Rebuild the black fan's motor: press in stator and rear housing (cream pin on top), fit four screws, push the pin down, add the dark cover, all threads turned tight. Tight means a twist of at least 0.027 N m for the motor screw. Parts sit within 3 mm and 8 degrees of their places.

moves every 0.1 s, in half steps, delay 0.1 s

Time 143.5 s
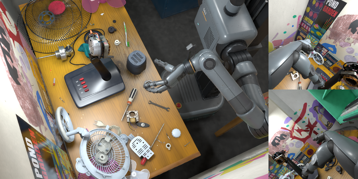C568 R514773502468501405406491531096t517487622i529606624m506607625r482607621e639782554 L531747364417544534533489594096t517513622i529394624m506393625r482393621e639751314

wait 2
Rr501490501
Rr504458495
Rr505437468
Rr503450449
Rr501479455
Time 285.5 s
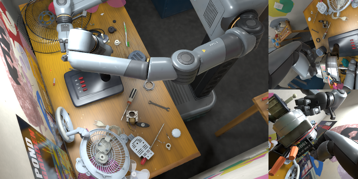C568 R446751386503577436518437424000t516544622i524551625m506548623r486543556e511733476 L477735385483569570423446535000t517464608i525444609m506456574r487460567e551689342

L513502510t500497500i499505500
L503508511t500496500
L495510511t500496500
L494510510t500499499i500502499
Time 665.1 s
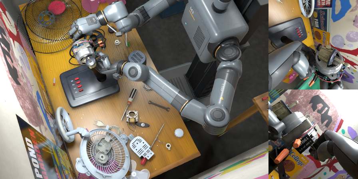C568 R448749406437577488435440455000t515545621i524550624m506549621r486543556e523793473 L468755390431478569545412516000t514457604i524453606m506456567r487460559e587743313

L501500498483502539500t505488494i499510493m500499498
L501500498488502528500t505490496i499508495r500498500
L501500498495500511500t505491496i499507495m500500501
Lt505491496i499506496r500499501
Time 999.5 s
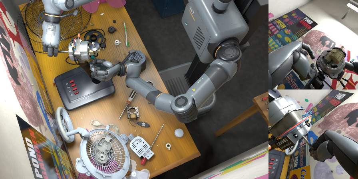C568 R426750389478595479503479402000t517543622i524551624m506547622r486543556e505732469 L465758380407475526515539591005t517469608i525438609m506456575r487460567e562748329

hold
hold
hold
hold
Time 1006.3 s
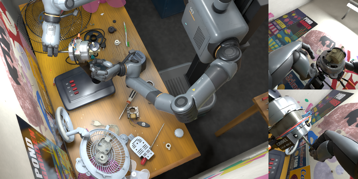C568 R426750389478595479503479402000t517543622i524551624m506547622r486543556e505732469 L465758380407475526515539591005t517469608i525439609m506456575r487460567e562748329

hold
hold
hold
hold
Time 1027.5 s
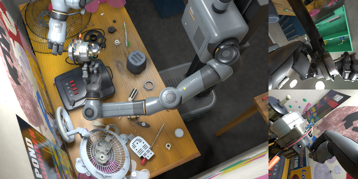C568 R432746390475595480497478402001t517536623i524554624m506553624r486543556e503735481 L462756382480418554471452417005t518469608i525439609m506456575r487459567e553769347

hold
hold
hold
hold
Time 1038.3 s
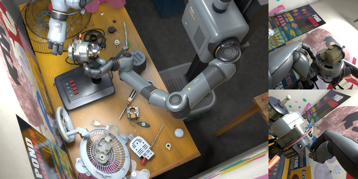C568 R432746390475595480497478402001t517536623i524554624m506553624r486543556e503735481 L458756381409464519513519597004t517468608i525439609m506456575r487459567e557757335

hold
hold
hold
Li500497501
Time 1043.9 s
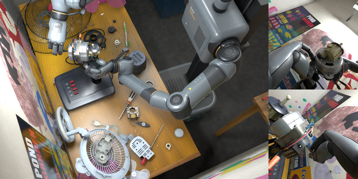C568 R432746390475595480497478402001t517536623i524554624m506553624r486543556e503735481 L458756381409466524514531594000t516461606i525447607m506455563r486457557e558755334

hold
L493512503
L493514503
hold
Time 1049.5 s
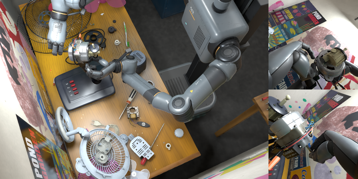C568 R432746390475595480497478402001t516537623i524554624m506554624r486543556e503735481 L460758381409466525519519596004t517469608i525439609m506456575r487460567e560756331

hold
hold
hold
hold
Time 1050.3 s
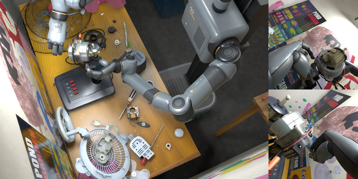C568 R432746390475595480497478402001t516537623i524554624m506554624r486543556e503735481 L460758381409466525519519596004t517469608i525439609m506456575r487460567e560756331

L493492500474488505500
L489492503472490504500
L489492503476496502500
L492494502484500500500
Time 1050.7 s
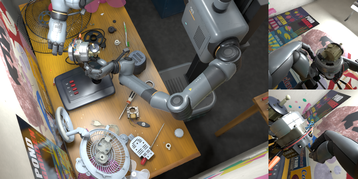C568 R432746390475595480497478402001t516537623i524554624m506554624r486543556e503735481 L458756382409468526513537592004t517469608i525439609m506456575r487460567e558754333

L495498501491502499500
R500498500
hold
hold
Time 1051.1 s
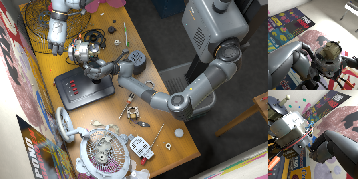C568 R432746390475595480497478402001t516537623i524554624m506554624r486543556e503735481 L458756382409469528514541590004t518469608i525440609m506456575r487460567e559753332

L493500503t500497499i500503500
Rt505531485 Lt499494500i499505500
L491500504
Lt500501500i500505500
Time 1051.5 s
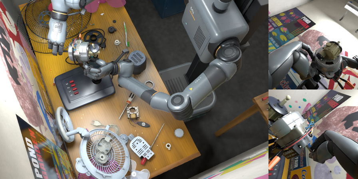C568 R432746390475595480497478402001t516536623i524554624m506554624r486543556e503735481 L458756381409469527513541590000t517465608i525442609m506456575r487460567e559753333

L491498506
Li500505500
hold
Li500504500
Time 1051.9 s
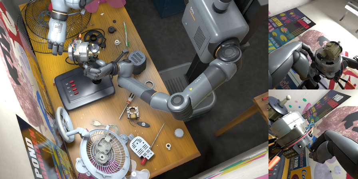C568 R432746390475595480497478402001t517536623i524554624m506554624r486543556e503735481 L458756381409469527513541590001t517468607i525444609m506456575r487460567e559753333

Li500505500
hold
hold
Lt501488495i499508495m500500499r500500499
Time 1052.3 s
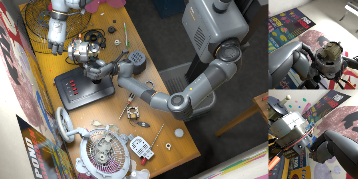C568 R432746390475595480497478402001t516536623i524554624m506554624r486543556e503735481 L458756381409469527513541590001t517468608i525446609m506456575r487460567e559753333

Lt504478488i499517487m500500497r500500497
Lt505472482i498522481
Lt505476486i498521483m500500497r500500497
L494498506505500499500m500500497r500500497
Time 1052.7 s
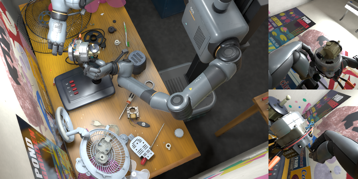C568 R432746390475595480497478402001t517536623i524554624m506554624r486543556e503735481 L458756382409469528514541590000t516463605i524448606m506456571r487460563e558753333

L495498504519498500500i498522483m500500497r500500497e492506509
L495500504528498500500m500500497r500500497
hold
L495498504t506477486m500500497r500499497
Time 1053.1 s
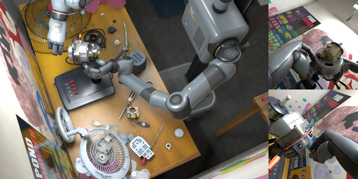C568 R432746390475595480497478402001t517537623i524554624m506554624r486543556e503735481 L458756381409466522513528595000t516462605i524448607m506456568r487459560e558755334

R500498500 L496498502
Lm500500497r500499498
L495498504506498501500
R500498500 L495500504521498501500
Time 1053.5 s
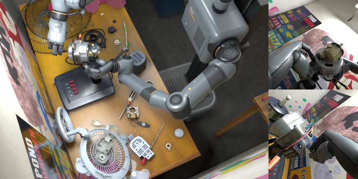C568 R432746390475595480497478402001t517536623i524554624m506554624r486543556e503735481 L458756381409466522513527595000t516462605i524448607m506456564r487458557e557755334

L495500504528498500500m500499499r500499499
L495500504519498500500
hold
hold
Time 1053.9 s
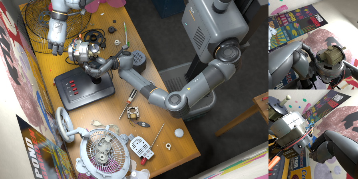C568 R432746390475595480497478402001t517536623i524554624m506554624r486543556e503735480 L458756381408463516512514598000t515462605i524448607m506455564r486457556e557758336

R499498502 L493502503516498500500
L495502504529498502500
L493502503523498500500
hold
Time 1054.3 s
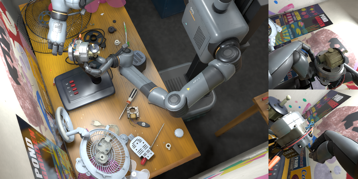C568 R432746390475595480497478402001t517536623i524554624m506554624r486543556e503735480 L458756381408461510511501599000t513462606i524449606m506455564r486457556e556760337

R500498500 Lt510477484
hold
L492504505503500499500
L492504505514498499500
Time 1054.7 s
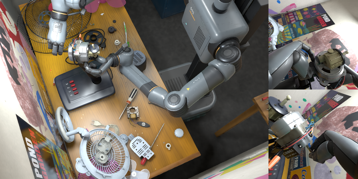C568 R432746390475595480497478402001t517536623i524554624m506554624r486543556e503735481 L458756381408461510511500599000t513462606i524449606m506455564r486457556e556761337

L492504505526498499500
L492504505522498499500
hold
L491504504503500499500
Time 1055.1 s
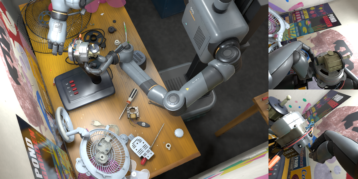C568 R432746390475595480497478402001t517536623i524554624m506554624r486543556e503735481 L458756381408460504509487599000t513461606i524449606m506455564r486457556e556763339

hold
Lt509482489i499516488
L495504504498500499500t503493497i499506497
L498506503491500499500t500501500i500500501
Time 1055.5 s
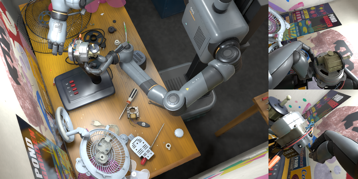C568 R432746390475595480497478402001t517536623i524554624m506554624r486543556e503735481 L458756381408460504510488599000t513462606i524449606m506455564r486457556e556763339

L500506500484502500500t500502500i500499500
L503506499478502498500t500503500i500498499
L505508499473502498500t500503500i500498499
R501498498 L509510494472502500500t501505500i501494499m500500502r500501502
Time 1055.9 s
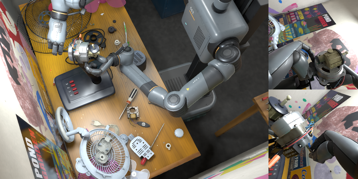C568 R432746390475595479497478402001t517537623i524554624m506554624r486543556e503735481 L459756382408462512511504599000t513464606i525446608m506455564r486457556e557760337

L511510493475508499500t503504501i501494500m500501505r500501505
R501498498 L512506496479516496500t503503502i500495501m500502507r500502506
R501498498500500500500 L507502497487512494500t503501502m500501507r500502506
Li500499501m500500506r500501505
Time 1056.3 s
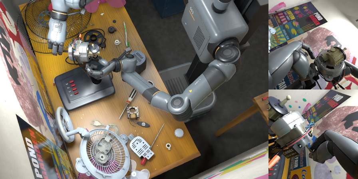C568 R432746390475595480497478402001t517537623i524554624m506554624r486543556e503735481 L461758381409466524519518597004t516468607i525439608m506457571r487460563e560757331

Lr500500504
hold
L502498501
R500498500
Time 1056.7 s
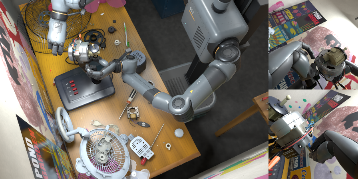C568 R432746390475595479497478402001t517537623i524554624m506554624r486543556e503735480 L461758381409467524519518596004t517468608i525439609m506457574r487460566e561757331

hold
R501498503 L500500500m500500501
hold
hold
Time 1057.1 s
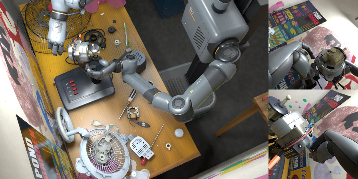C568 R432746390475595479497478402001t517537623i524554624m506554624r486543556e503735481 L460758381409467524519518597004t517468608i525439609m506457575r487460567e560757331

hold
hold
hold
hold
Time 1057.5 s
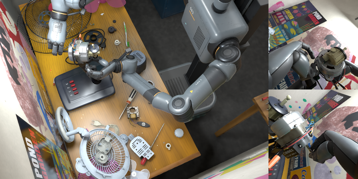C568 R432746390475595479497478402001t517537623i524554624m506554624r486543556e503735481 L461758381409467524519518597004t517468608i525439609m506457575r487460567e560757331

hold
hold
hold
hold
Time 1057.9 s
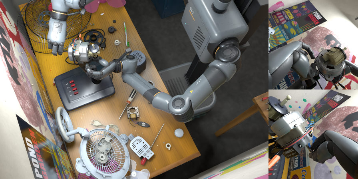C568 R432746390475595479497478402001t517537623i524554624m506554624r486543556e503735481 L461758381409467524519518597004t517468608i525439609m506457575r487460567e560757331

hold
hold
hold
hold
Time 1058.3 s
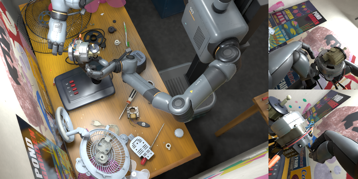C568 R432746390475595479497478402001t517537623i524554624m506554624r486543556e503735481 L460758381409467524519518597004t517468608i525439609m506457575r487460567e560757331

hold
hold
hold
hold
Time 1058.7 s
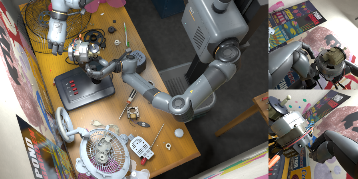C568 R432746390475595479497478402001t517537623i524554624m506554624r486543556e503735481 L460758381409467524519518597004t517468608i525439609m506457575r487460567e560757331

hold
hold
hold
hold
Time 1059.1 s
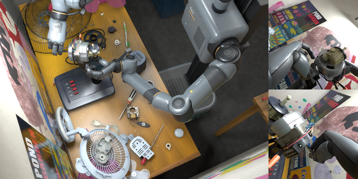C568 R432746390475595479497478402001t517537623i524554624m506554624r486543556e503735481 L460758381409467524519518597004t517468608i525439609m506457575r487460567e560757331

hold
hold
hold
hold
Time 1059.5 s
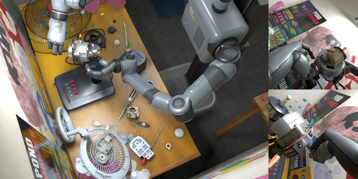C568 R432746390475595479497478402001t517537623i524554624m506554624r486543556e503735481 L460758381409467524519518597004t517468608i525439609m506457575r487460567e560757331

hold
hold
hold
hold
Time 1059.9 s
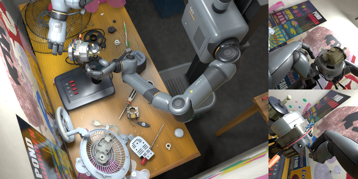C568 R432746390475595479497478402001t517537623i524554624m506554624r486543556e503735481 L461758381409467524519518597004t517468608i525439609m506457575r487460567e560757331

hold
hold
hold
hold
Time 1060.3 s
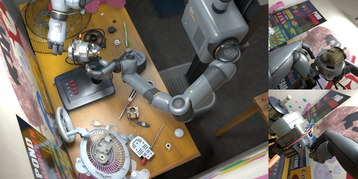C568 R432746390475595479497478402001t517537623i524554624m506554624r486543556e503735481 L461758381409467524519518597004t517468608i525439609m506457575r487460567e560757331

hold
hold
hold
hold
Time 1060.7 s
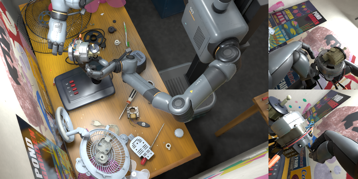C568 R432746390475595479497478402001t517537623i524554624m506554624r486543556e503735481 L460758381409467524519518597004t517468608i525439609m506457575r487460567e560757331

hold
hold
hold
hold
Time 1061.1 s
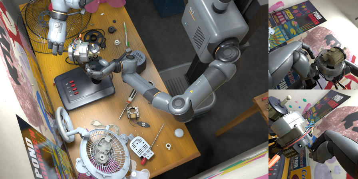C568 R432746390475595479497478402001t517537623i524554624m506554624r486543556e503735481 L461758381409467524519518597004t517468608i525439609m506457575r487460567e560757331

L508516491500504507500
L514534478502510515500
L515548460504518528500e514520492
L514556450504526540500e506524501
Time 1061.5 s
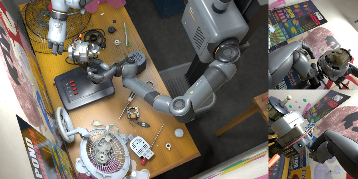C568 R432746390475595479497478402001t517537623i524554624m506554624r486543556e503735481 L463764377415456530524519595004t517468608i525439609m506457575r487460567e562759330

L512560446504530547500
L513558447505530545500
L510546457505526538500
L507532469502520527500
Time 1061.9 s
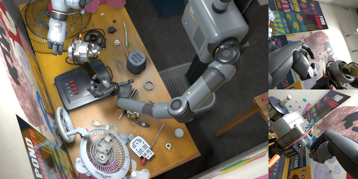C568 R432746390475595479497478402001t517537623i524554624m506554624r486543556e503735481 L466775367441432543536525590004t517468608i525439609m506457575r487460567e562768334

L505514484502510513500
L503504495502502504500
hold
hold
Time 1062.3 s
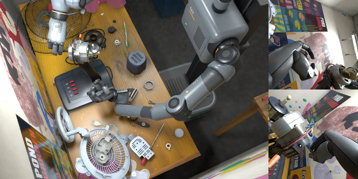C568 R432746390475595479497478402001t517537623i524554624m506554624r486543556e503735481 L467777365448428545539527588004t517468608i525439609m506457575r487460567e561770336

L500498500500500500500
Lt500501501i500498503m500500501
Lt500509509i501488512m500498513r500501506
Lt500525515i502471516m500488533r500496528
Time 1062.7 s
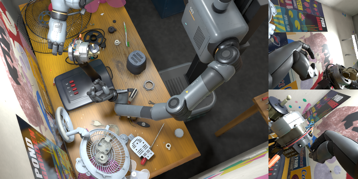C568 R432746390475595479497478402001t517537623i524554624m506554624r486543556e503735481 L467777365448428545539527588009t517471611i525435614m506457579r487460568e561770336

Lt500534513i503462510m500458545r498468551
Lt500534504i503470501m500445532r496441545
Lm500452514r495445523
Lm500474501
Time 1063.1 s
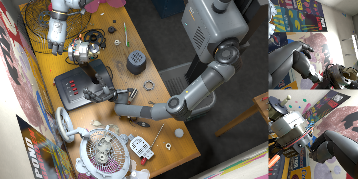C568 R432746390475595479497478402001t517537623i524554624m506554624r486543556e503735481 L467777365448428545539527588094t516510623i529395624m506403625r483409623e561770336

Lr499484498
hold
hold
hold
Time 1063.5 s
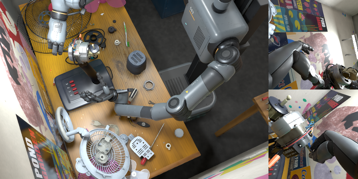C568 R432746390475595479497478402001t517537623i524554624m506554624r486543556e503735481 L467777365447428545539527588096t516513622i529394623m506393624r482393621e561770336

hold
hold
hold
hold
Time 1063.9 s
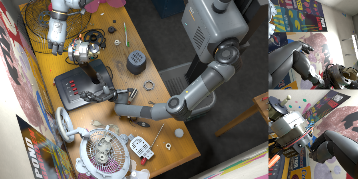C568 R432746390475595479497478402001t517537623i524554624m506554624r486543556e503735481 L467777365447428545539527588096t516513622i529394623m506393624r482393621e561770336

hold
hold
hold
hold
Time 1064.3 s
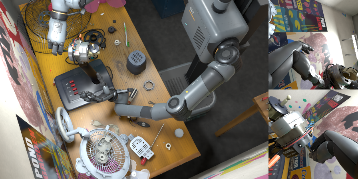C568 R432746390475595479497478402001t517537623i524554624m506554624r486543556e503735481 L467777365447428545539527588096t516513622i529394623m506393624r482393621e561770336

hold
hold
hold
hold
